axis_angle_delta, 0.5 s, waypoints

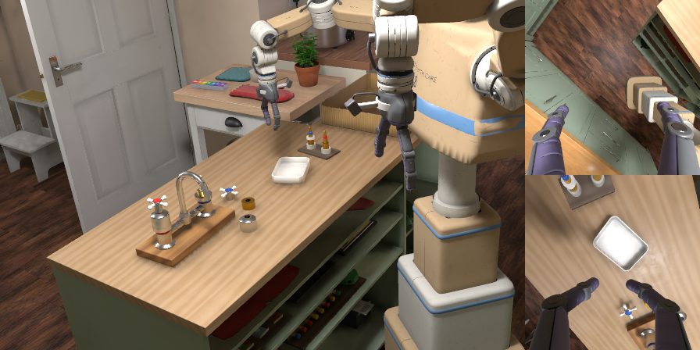R 399 -529 191, 0 0 -100, -20 98 0, 39, tips 0 -28 146, 0 28 146. L 366 455 483, 2 0 -100, 0 -100 0, 126, tips 0 75 146, 0 -74 147. Base. Camera 758 1428 1015, -14 -88 -45, -97 21 -10

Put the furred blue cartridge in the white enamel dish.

right position: 0.2 0.0 -0.1; rotation: -0.36 -0.13 0.92 0.1; gripper: 3.9; thumb: 0.0 0.0 0.0; index: 0.0 0.0 0.0
left position: 0.2 0.0 -0.1; rotation: -0.25 0.95 0.18 0.1
base: 5.3 2.3 7.0
